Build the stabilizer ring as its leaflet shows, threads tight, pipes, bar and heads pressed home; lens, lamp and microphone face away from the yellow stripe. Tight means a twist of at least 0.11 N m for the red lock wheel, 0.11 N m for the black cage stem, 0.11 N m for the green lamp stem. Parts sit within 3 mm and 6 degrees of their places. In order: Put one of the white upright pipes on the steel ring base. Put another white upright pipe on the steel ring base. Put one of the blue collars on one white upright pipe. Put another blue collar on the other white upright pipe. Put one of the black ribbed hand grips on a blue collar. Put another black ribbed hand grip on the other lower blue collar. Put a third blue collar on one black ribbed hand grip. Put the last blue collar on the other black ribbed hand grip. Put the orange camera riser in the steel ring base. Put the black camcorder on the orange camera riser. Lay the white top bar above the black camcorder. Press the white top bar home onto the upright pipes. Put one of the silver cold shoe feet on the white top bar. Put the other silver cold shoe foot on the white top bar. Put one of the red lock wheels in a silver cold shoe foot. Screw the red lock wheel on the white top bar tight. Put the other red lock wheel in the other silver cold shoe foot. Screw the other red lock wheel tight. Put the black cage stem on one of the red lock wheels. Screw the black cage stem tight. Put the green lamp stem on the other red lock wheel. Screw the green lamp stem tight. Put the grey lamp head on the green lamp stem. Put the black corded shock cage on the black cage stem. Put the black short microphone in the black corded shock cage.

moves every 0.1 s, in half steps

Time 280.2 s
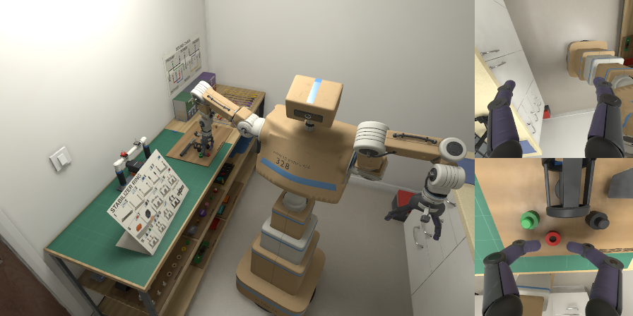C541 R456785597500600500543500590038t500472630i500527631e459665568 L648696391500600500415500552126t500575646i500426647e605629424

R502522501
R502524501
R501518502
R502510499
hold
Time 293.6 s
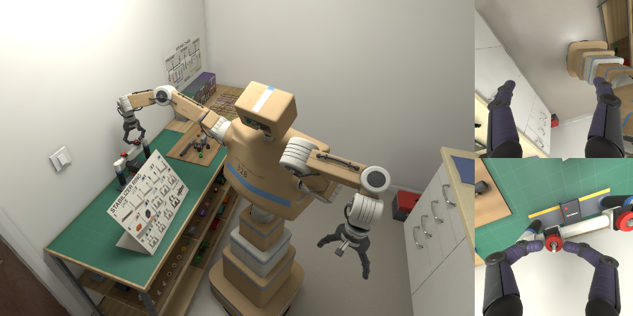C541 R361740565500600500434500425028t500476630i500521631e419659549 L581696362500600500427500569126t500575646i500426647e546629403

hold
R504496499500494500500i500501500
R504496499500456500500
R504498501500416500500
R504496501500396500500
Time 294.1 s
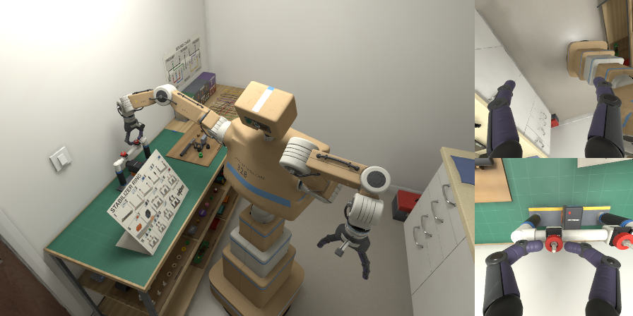C541 R361740565501600500467500406031t500476630i500523631e419657548 L581696362500600500427500569126t500575646i500426647e546629403

R504496499498388501500
R504496499499388502500
R504496501501390502500
R504496499501392502500
R504496499500390500500
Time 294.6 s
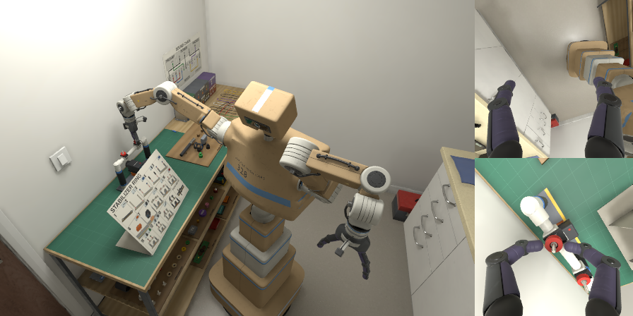C541 R361740565500600500561500421031t500476630i500523631e420654547 L581696362500600500427500568126t500575646i500426647e546629403

R504496501500390500500
R502496501500390500500
R504496501498392501500
R504496501498388501500
R504496501500388500500
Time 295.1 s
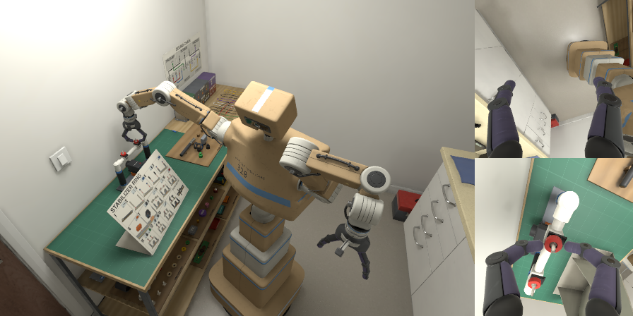C541 R361740565501600500600499497031t500476630i500523631e420654545 L581696362500600500427500569126t500575646i500426647e546629403

R502496499501388502500
R502496499499390502500e490516492
R504496501498398501500t500505500i500495500
R506496500500436500500
R504496501500476500500i500495500
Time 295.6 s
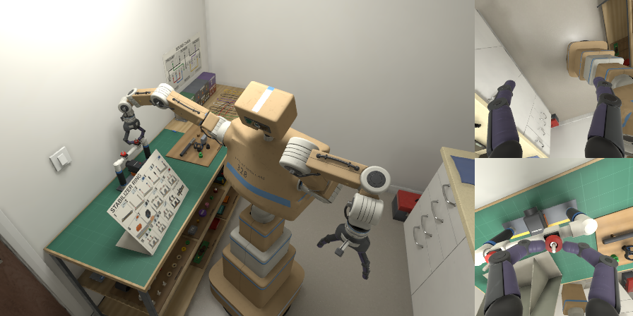C541 R361740565500600501566500575024t500479630i500520631e418656543 L581696362500600500427500569126t500575646i500426647e546629403

Rt500498500i500495500
Rt500499499i500498499
Rt500502498i500495497
Rt500505497i500493496
hold
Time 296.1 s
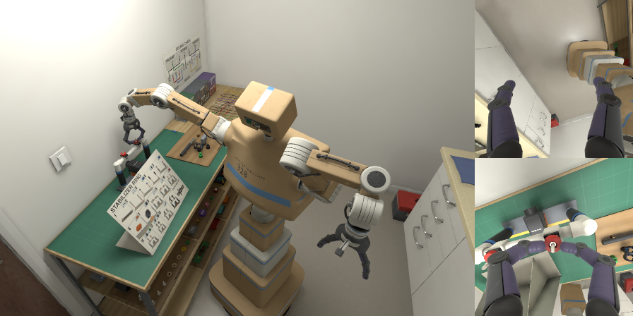C541 R361740565500600500565500576021t500480629i500517630e418657543 L581696362500600500427500569126t500575646i500426647e546629403

R504496499498508501500t500503499i500496499
R504498499500550500500
R502498499500596500500
R502498499500622500500
R502498499500624500500
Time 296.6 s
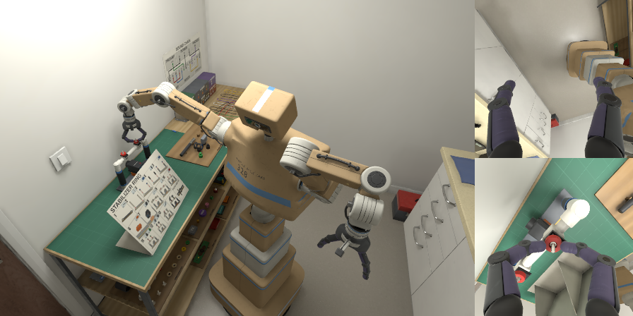C541 R361740565500600499598500520020t500480629i500517630e419655544 L581696362500600500427500569126t500575646i500426647e546629403

R504498499502626499500
R502498499502628499500
R502498499500624500500
R502498501500624500500
R502498501502626499500 L504498501
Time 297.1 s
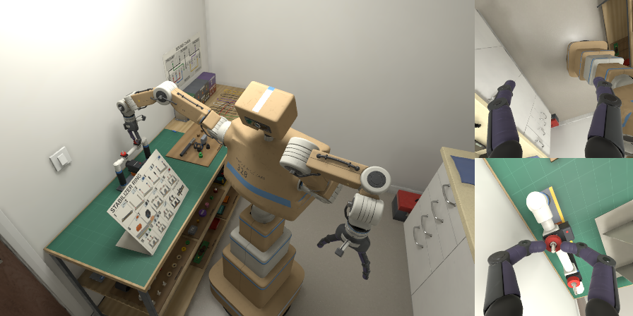C541 R361740565500600499560499420020t500480629i500517630e420654546 L581696362500600500427500569126t500575646i500426647e546629403

R502498501502624499500
R502498501500626500500
R502498501500626500500
R502498501502624499500
R504500501502626499500
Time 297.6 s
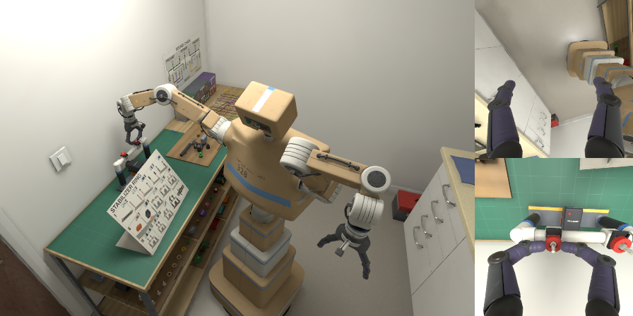C541 R361740565500600500454500411020t500480629i500517630e420657548 L581696362500600500427500568126t500575646i500426647e546629403

R504500501500626500500
R504500501500628500500
R504498501500626500500e491518496
R504498501500626500500
R504498501500628500500
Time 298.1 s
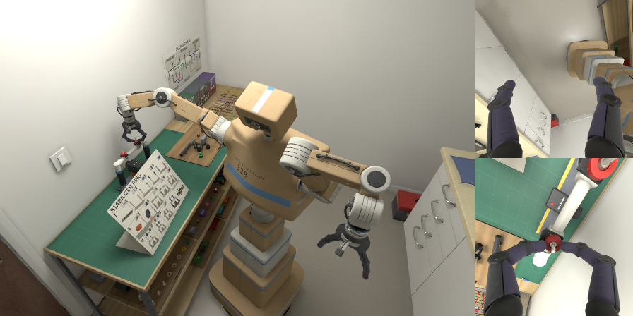C541 R360740565500600500400500503020t500480629i500517630e418661549 L581696362500600500427500569126t500575646i500426647e546629403

R504498501500624500500
R504500501500626500500
R504500501500618500500
R504498501500578500500
R504498499500530500500
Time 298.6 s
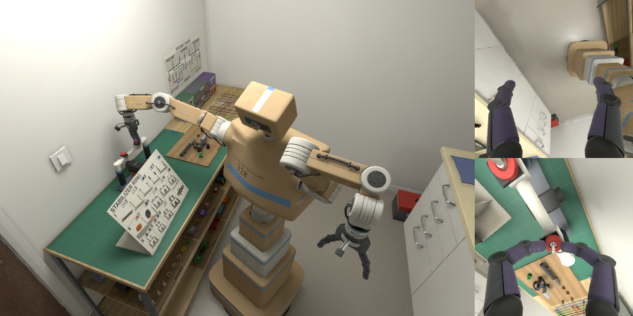C541 R361740565500600500440500580020t500480629i500517630e415667547 L581696362500600500427500569126t500575646i500426647e546629403

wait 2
Rt500501500
Ri500499500
Rt500499500i500501500
Rt500496500i500503500
Rt500495500i500504500
Rt500497500
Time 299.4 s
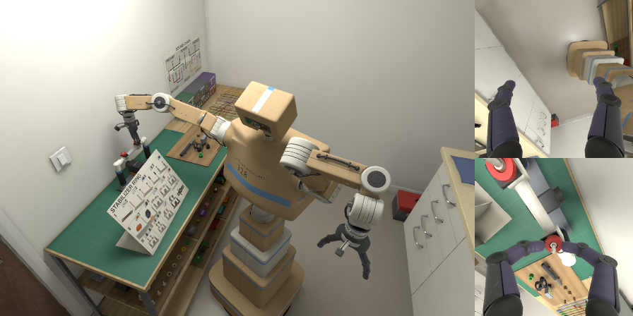C541 R361740565500600500441500581026t500477629i500520630e415667546 L581696362500600500427500569126t500575646i500426647e546629403

Ri500503500
Ri500502500
Rt500500501
hold
R504496501500492500500
R504496501500452500500i500501500
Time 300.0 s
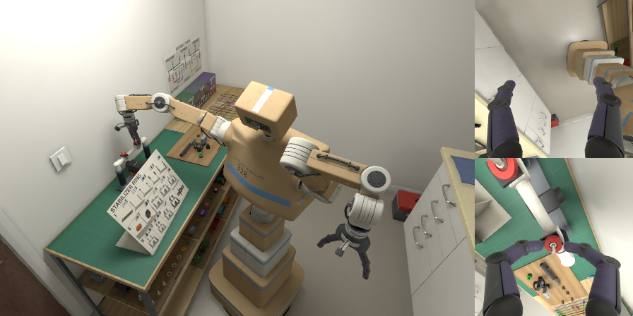C541 R360740565500600500436500577030t500476630i500523630e415667546 L581696362500600500427500568126t500575646i500426647e546629403

R504498499500408500500
R504496499500384500500
R506496500499380502500
R506496500499378502500
R504496501500380500500
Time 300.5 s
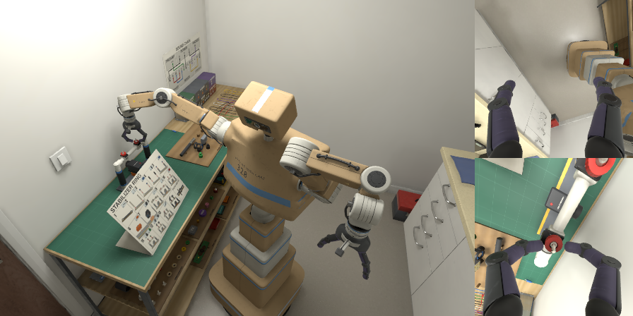C541 R361741565500600500401500485031t500476630i500523630e418662549 L581696362500600500427500568126t500575646i500426647e546629403

R504496499500378500500
R504496499500382500500
R504496499500380500500
R504496501501378502500
R504496501499378502500
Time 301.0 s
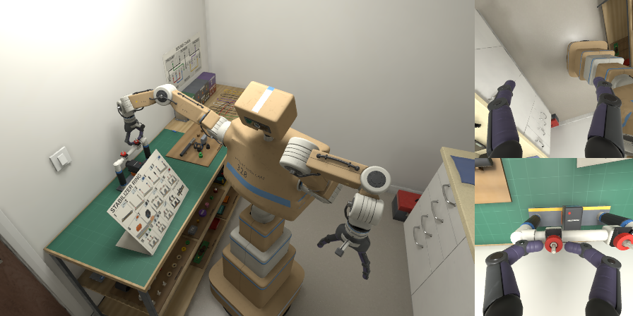C541 R361741565500600500467500406031t500476630i500524630e419657548 L581696362500600500427500569126t500575646i500426647e546629403

R504496501500382500500
R502496499500380500500
R504496499500382500500
R502496501499382502500
R504496501499382502500
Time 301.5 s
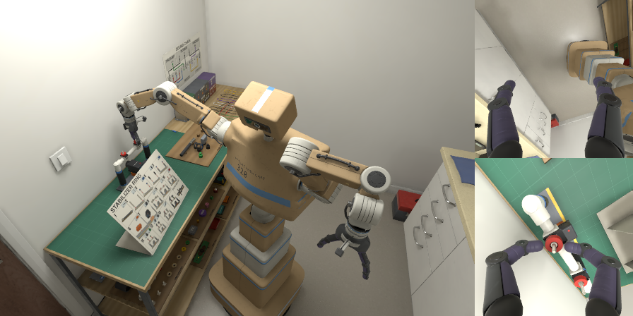C541 R361741565500600500566500425031t500476630i500524630e420654547 L581696362500600500427500569126t500575646i500426647e546629403

R504496501500378500500
R504496499500378500500
R502496499500380500500
R502496501499380502500
R504496501499380502500
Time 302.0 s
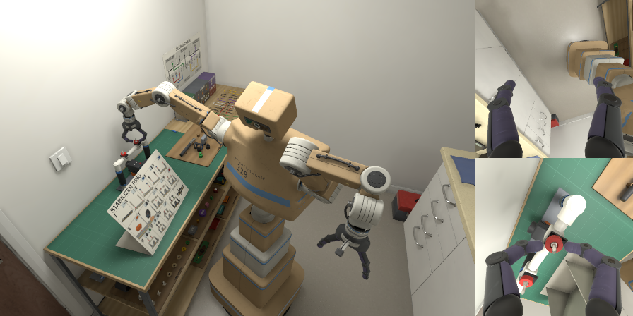C541 R361741565500600500597500523031t500476630i500524630e419654544 L581696362500600500427500569126t500575646i500426647e546629403

R504496501498382501500
R504496501500378500500
R504498501500388500500t500505500i500495501e487524497
R504496499500426500500
Ri500495500
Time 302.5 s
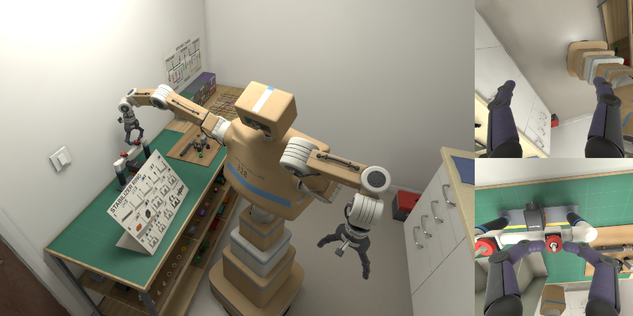C541 R361741565500600501545499589024t500480630i500521631e417658542 L581696362500600500427500569126t500575646i500426647e546629403

R502496499498496501500t500498500i500499500
Rt500500499i500496498
Rt500503497i500493496
Rt500506497i500491495
Ri500492496
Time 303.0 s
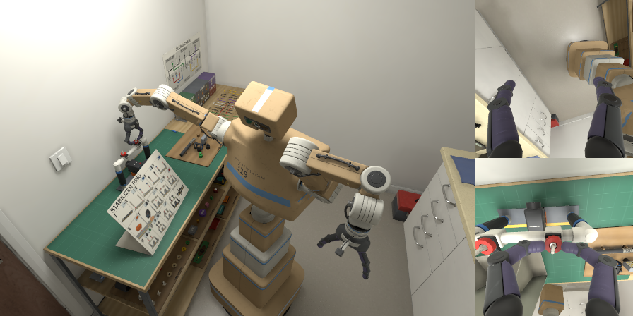C541 R361741565500600500545500589022t500479629i500518630e417658543 L581696362500600500427500569126t500575646i500426647e546629403

Rt500504499i500495499
Rt500503499i500496499
hold
hold
R504498501500548500500
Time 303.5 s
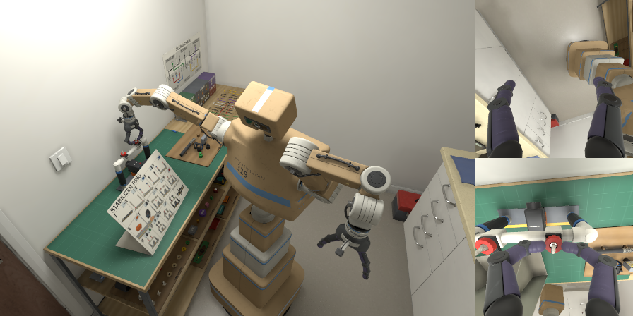C541 R361741565500600500548500588022t500480629i500519630e417658543 L581696362500600500427500568126t500575646i500426647e546629403

R504498501500596500500
R504496499500618500500
R504496499502620499500
R504498499502622499500
R504498499502622499500
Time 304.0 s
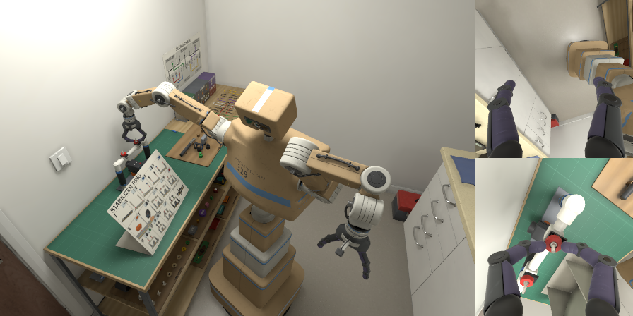C541 R361740565500600500600500502021t500480629i500518630e419655544 L581696362500600500427500568126t500575646i500426647e546629403

R504498499501618502500
R502498501501620502500
R502498501500620500500
R502498501499622498500
R502498499502620499500
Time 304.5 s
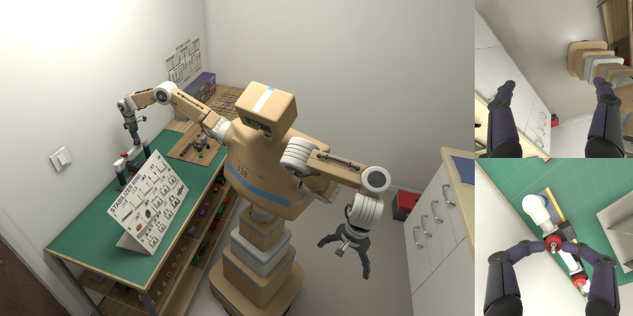C541 R361740565500600499559499419021t500481629i500518630e420654547 L581696362500600500427500568126t500575646i500426647e546629403

R502498499502622499500
R502500499500620500500
R502500501500622500500
R502500501500620500500
R502500501500620500500
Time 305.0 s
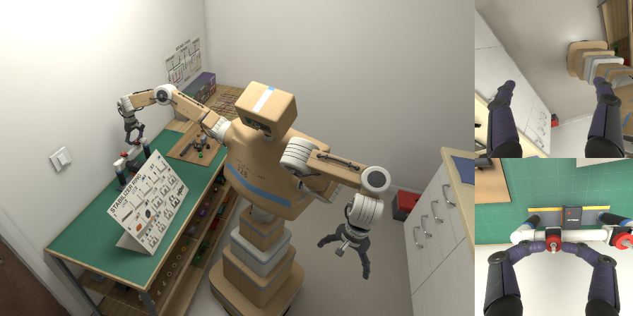C541 R361740565500600500447500415021t500481629i500518630e419657549 L581696362500600500427500569126t500575646i500426647e546629403

R502498501500622500500
R504498501500620500500
R504500501500620500500e491518496
R504500501500622500500
R504500501500620500500
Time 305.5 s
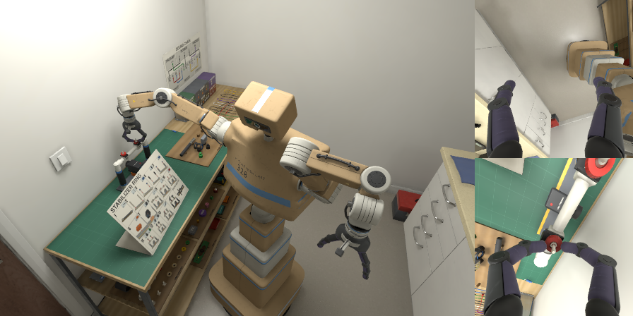C541 R361740565500600500400500496021t500481629i500518630e418662549 L581696362500600500427500569126t500575646i500426647e546629403

R502500501500620500500
R504500501500622500500
R504498501500610500500
R504498501500570500500
R504500501500530500500
